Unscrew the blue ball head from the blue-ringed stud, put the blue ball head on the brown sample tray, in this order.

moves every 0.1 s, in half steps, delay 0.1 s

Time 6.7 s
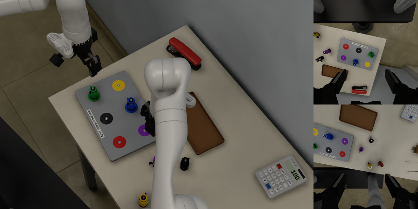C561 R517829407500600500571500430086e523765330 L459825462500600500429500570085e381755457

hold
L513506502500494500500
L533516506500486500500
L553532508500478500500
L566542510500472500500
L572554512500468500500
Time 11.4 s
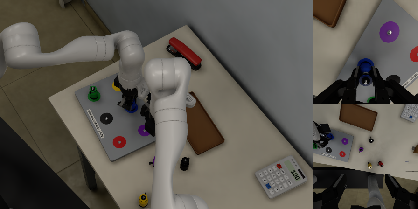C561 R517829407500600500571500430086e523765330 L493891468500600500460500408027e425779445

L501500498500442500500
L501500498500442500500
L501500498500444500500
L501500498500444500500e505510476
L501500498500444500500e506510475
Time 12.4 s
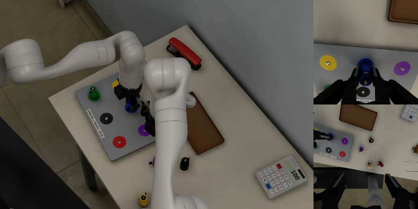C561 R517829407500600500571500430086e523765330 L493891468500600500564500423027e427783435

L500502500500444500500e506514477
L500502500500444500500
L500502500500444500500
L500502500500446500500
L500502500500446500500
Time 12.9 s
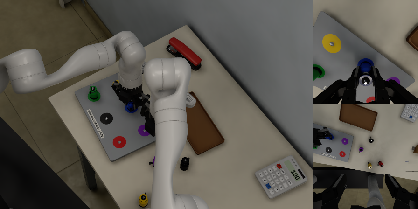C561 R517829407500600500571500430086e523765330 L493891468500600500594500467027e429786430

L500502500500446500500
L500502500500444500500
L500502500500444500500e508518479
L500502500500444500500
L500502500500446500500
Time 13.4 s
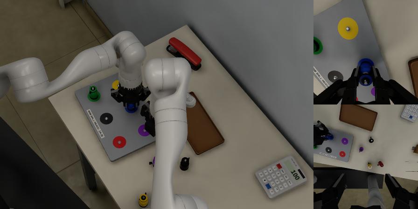C561 R517829407500600500571500430086e523765330 L493891468500600500598500520027e431790425

L500502500500446500500
L500502500500446500500
L500502500500446500500
L500502500500446500500
L500502500500446500500
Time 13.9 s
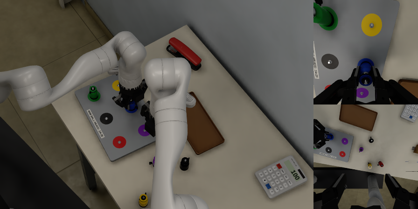C561 R517829407500600500571500430086e523765330 L493891468500600500575500566027e432793422

L500502500500446500500e510520483
L500502500500446500500
L500500500500446500500
L500500500500446500500
L500500500500446500500
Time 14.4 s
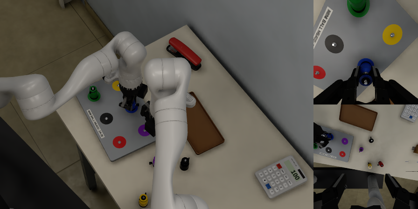C561 R517829407500600500571500430086e523765330 L493891468500600500531500595027e434797418

L500498500500446500500
L500498500500446500500
L500498500500448500500e508520489
L500496500500448500500
L500496500500448500500
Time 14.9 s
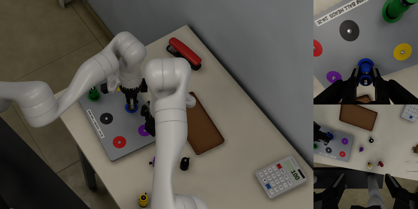C561 R517829407500600500571500430086e523765330 L493891468500600500480500598027e435801415

L500496500500452500500
L500494500500456500500
L500494500500464500500
L500494500500480500500
hold
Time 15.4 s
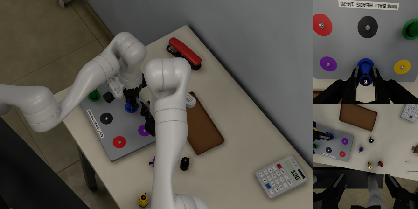C561 R517829407500600500571500430086e523765330 L493891468500600500447500585027e436804414

hold
L500500500
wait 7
L500500500500500500538
hold
hold
hold
hold
hold
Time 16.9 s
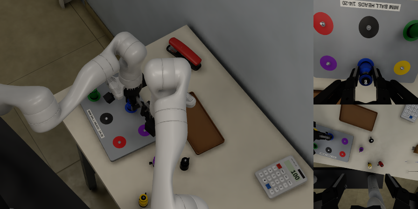C561 R517829407500600500571500430086e523765330 L493891468500600500447500585044e436804414

hold
hold
hold
L500498500500510500500
L500496500500526500500
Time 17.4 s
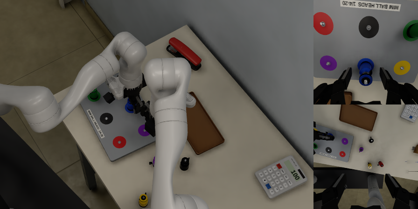C561 R517829407500600500571500430086e523765330 L493891468500600500449500586065e436803414

L500496500500538500500
L500498500500544500500
L500498500500546500500
L500500500500548500500
L500500500500552500500e497492508
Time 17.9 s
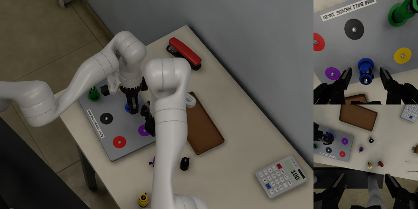C561 R517829407500600500571500430086e523765330 L493890468500600500489500599065e435799417

L500500500500552500500
L500500500502552501500
L500500500502552501500
L501500498500552500500
L500498500500552500500
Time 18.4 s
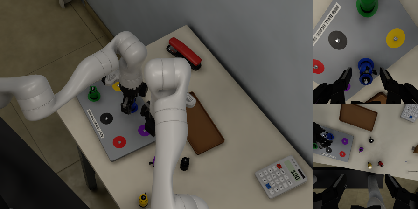C561 R517829407500600500571500430086e523765330 L493890468500600500539500592065e433796419

L500500500500552500500
L500500500500552500500
L499500502500552500500e494490508
L500498500500552500500
L498502499500552500500
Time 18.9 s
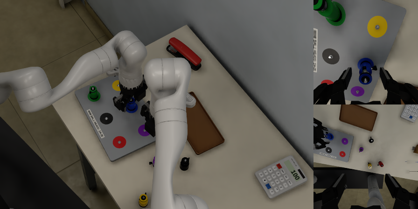C561 R517829407500600500571500430086e523765330 L493890468499600500579501561065e432792423

L500500500501552498500
L500500500500552500500
L500500500500552500500
L500500503500552500500e495490511
L501498498500554500500e495490511
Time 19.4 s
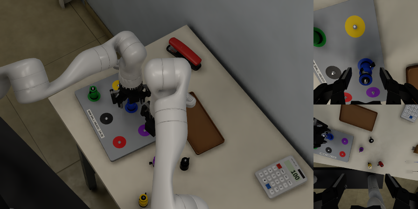C561 R517829407500600500571500430086e523765330 L493890468500600500599500515065e430789427

L501500498500554500500e494490513
L500500500500552500500e494488515
L499502502500554500500e494488515
L500498500498554499500e492488514
L500498500500554500500
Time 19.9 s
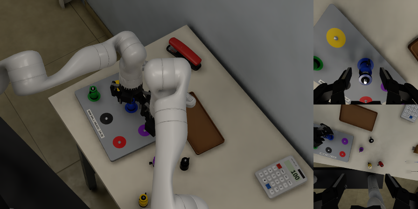C561 R517829407500600500571500430086e523765330 L493890468500600500593500463065e429786431

L500500500500554500500
L501502498500554500500
L499500502500552500500
L500500500500554500500
L500500500500554500500
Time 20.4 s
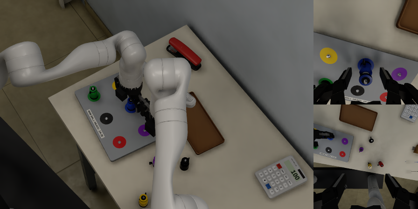C561 R517829407500600500571500430086e523765330 L493890468500600500562500421065e427783436

L500500500500554500500
L500498500498554499500
L500500500498554499500e495492511
L499502502500554500500e498496510
L500500497500554500500
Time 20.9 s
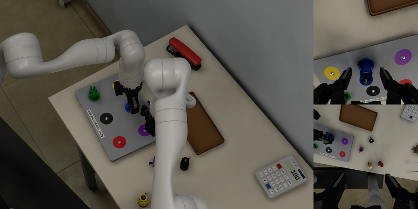C561 R517829407500600500571500430086e523765330 L493891468500600500513500401065e426781440

L502498501500554500500
L500500503500554500500
L500502497500554500500
L498500499500554500500
L500500500500554500500
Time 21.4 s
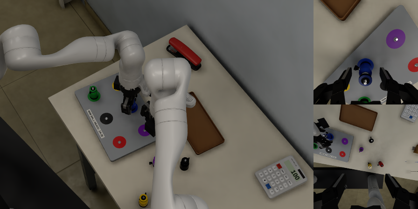C561 R517829407500600500571500430086e523765330 L493891468500600500461500408065e425779446

L500500503500554500500
L500500500500554500500e496496512
L500500500500554500500e496496512
L500500497500554500500e498496516
L500500500500554500500e497496518
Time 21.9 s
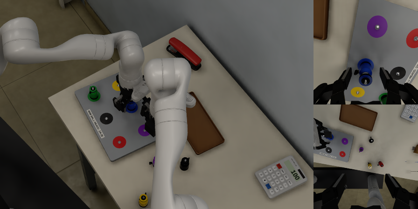C561 R517829407500600500571500430086e523765330 L493891468500600501420500440065e424778450

L499500502498554499500e499498519
L500500500499554502500
L500500500500554500500
L500500500500556500500
L499500502500554500500
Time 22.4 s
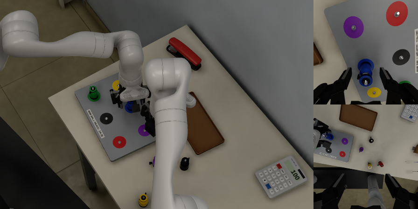C561 R517829407500600500571500430086e523765330 L493891468500600500401500489065e423777455

L501500498500554500500
L500500500500554500500
L500500503500554500500
L500500500500554500500
L500500497499554502500e502502511
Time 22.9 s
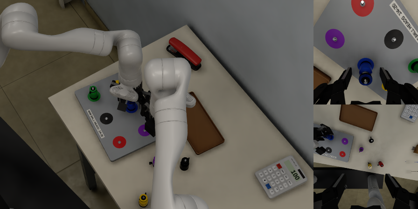C561 R517829407500600500571500430086e523765330 L493891468500600500407500536065e423776460

L500500500499554502500
L500502503500552500500
L500502500500550500460
L500500500500546500460
L500500500500540500460
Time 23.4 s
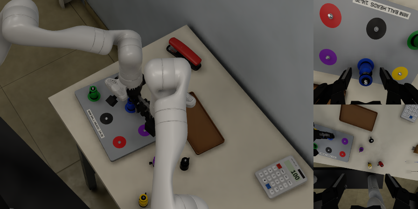C561 R517829407500600500571500430086e523765330 L493891468500600500439500579065e422777465

L500500500500528500500
hold
L500500500500502500464
hold
hold
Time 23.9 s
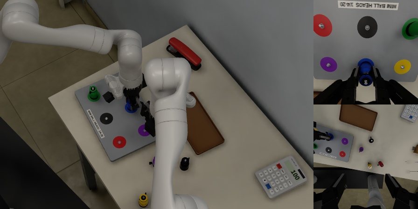C561 R517829407500600500571500430086e523765330 L493891468500600500450500586027e422777466

hold
L500500500500482500500
L500500500500466500490
L500500500500458500500
L500500500500454500500
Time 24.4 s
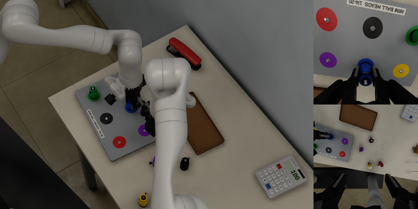C561 R517829407500600500571500430086e523765330 L493891468500600500432500574027e422777465

L500500500500450500500e502500477
L500500500500446500500
L500500500500444500500
L500500500500446500500
L500500500500446500500
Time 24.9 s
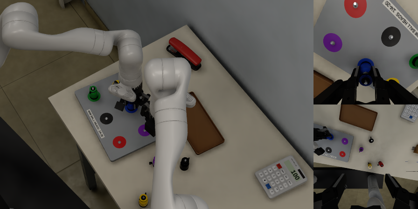C561 R517829407500600500571500430086e523765330 L493891468500600500405500531027e423777459

L500500500500444500500
L500500500500446500500
L500500500500446500500
L500500500500446500500e505504476
L500500500500446500500
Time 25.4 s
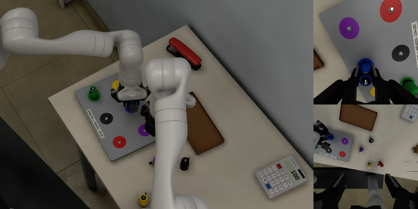C561 R517829407500600500571500430086e523765330 L493891468500600500402500478027e423777454

L501500498500444500500
L500500500500446500500
L500500500500446500500
L500500500500446500500
L501500498500446500500
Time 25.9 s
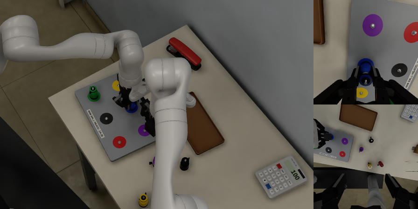C561 R517829407500600500571500430086e523765330 L493891468500600500427500432027e424778450

L501500498500446500500
L501500498500444500500e505508476
L500500500500446500500
L501500498500446500500
L500500500500446500500
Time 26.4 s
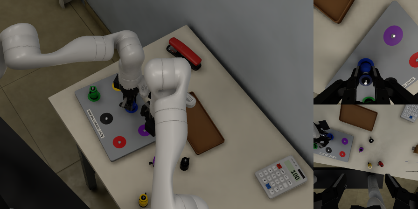C561 R517829407500600500571500430086e523765330 L493891468500600500472500404027e425779444

L500500500500446500500
L500502500500444500500
L500502500500444500500
L500502500500446500500e507512476
L500502500500446500500
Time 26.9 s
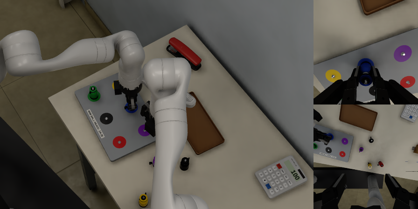C561 R517829407500600500571500430086e523765330 L493891468500600500524500403027e426781439

L500502500500446500500
L500502500500446500500
L500502500500446500500
L500502500500446500500
L500502500500446500500
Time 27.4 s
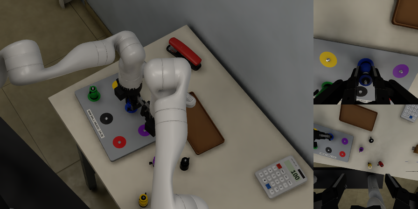C561 R517829407500600500571500430086e523765330 L493891468500600500570500429027e427783435

L500502500500446500500
L500502500500446500500
L500502500500446500500e508516479
L500502500500446500500
L500502500500446500500
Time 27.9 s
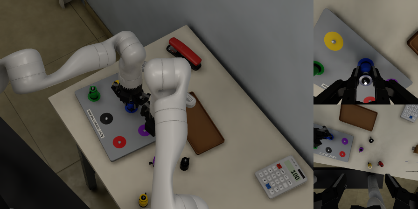C561 R517829407500600500571500430086e523765330 L493890468500600500596500474027e429786430

L500502500500446500500
L500502500500446500500
L500502500500446500500
L500502500500446500500
L500502500500446500500e508518481
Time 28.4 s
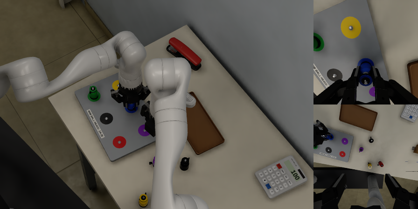C561 R517829407500600500571500430086e523765330 L493890468500600500597500526027e430789426

L500502500500448500500
L500502500500448500500
L500502500500446500500
L500502500500446500500
L500502500500448500500
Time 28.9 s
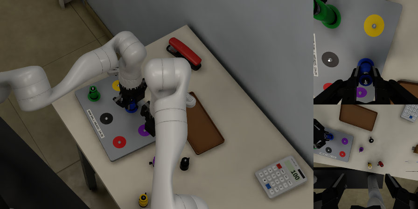C561 R517829407500600500571500430086e523765330 L493890468500600500571500570027e432793422

L500502500500448500500
L500502500500448500500e509520484
L500500500500448500500
L500500500500448500500
L500500500500448500500
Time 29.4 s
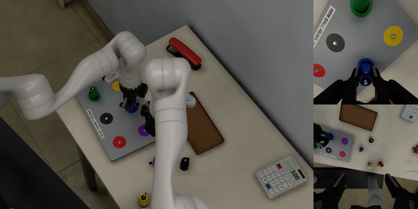C561 R517829407500600500571500430086e523765330 L493890468500600500528500596027e434797418

L500498500500448500500
L500498500500448500500
L500498500500448500500
L500496500500448500500e506518487
L500496500500450500500
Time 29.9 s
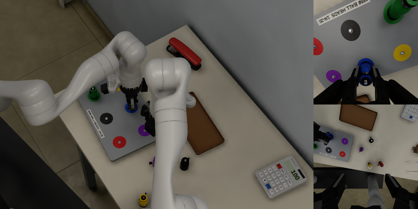C561 R517829407500600500571500430086e523765330 L493890468500600500478500597027e435801416

L500496500500454500500
L500494500500458500500
L500494500500464500500
L500494500500478500500
hold
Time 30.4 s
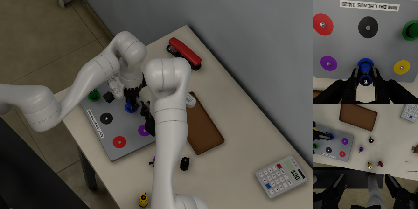C561 R517829407500600500571500430086e523765330 L493890468500600500445500584027e436804414

hold
L500500500500500500500
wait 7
L500500500500500500538
hold
hold
hold
hold
hold
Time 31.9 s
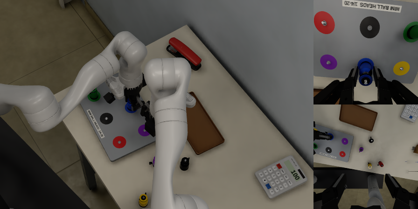C561 R517829407500600500571500430086e523765330 L493890468500600500445500583050e436804414

hold
hold
hold
L500498500500512500500
L500496500500528500500
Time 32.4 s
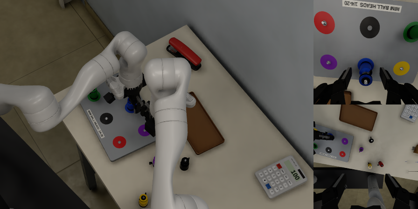C561 R517829407500600500571500430086e523765330 L493890468500600500448500585065e436803414

L500496500500540500500
L500498500500544500500
L500500500500548500500
L500500500500552500500
L500498500500552500500e495490507
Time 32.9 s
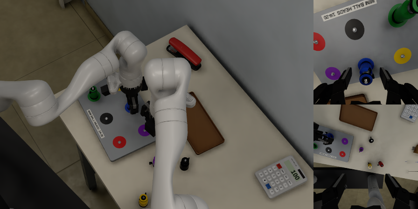C561 R517829407500600500571500430086e523765330 L493890468500600500484500599065e435800416

L500498500500552500500
L500502500500554500500
L502500501500554500500
L500500500500554500500
L500498500501552498500
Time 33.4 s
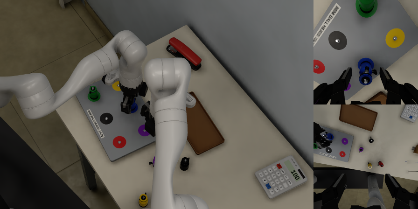C561 R517829407500600500571500430086e523765330 L494890468500600499540501592065e433795420

L497500500503552500500
L500500500500554500500e495490507
L500500500500554500500
L502500501500554500500
L501500498500554500500
